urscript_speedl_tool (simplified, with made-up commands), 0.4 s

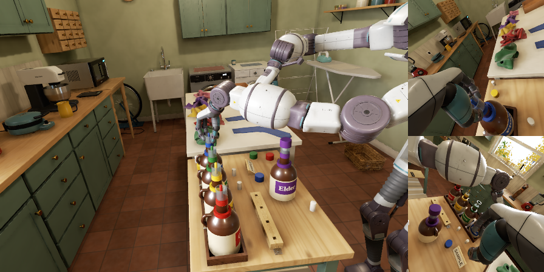R 249 349 1019, 0 100 0, -84 0 -55, 41, tips 22 27 153, 34 89 155, 9 88 154. L -15 457 961, -3 100 -1, 69 2 -73, 25, tips 21 -32 153, 34 -78 153, 8 -77 153. Camera 664, -3 42 91, 100 8 0

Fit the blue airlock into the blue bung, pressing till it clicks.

right: speedl(in_tool([0.000, 0.000, 0.000, 0.00, 0.00, 0.00]), a=5)
right: rq_move(168)
right: set_thumb([0.000, 0.000, 0.000])
right: set_index([0.000, 0.000, 0.000])
right: set_middle([0.000, 0.000, 0.000])
left: speedl(in_tool([0.000, -0.002, -0.013, 0.00, 0.00, 0.00]), a=5)
left: rq_move(233)
left: set_thumb([-0.003, 0.001, -0.002])
left: set_index([0.000, 0.000, 0.000])
left: set_middle([-0.001, -0.004, 0.001])
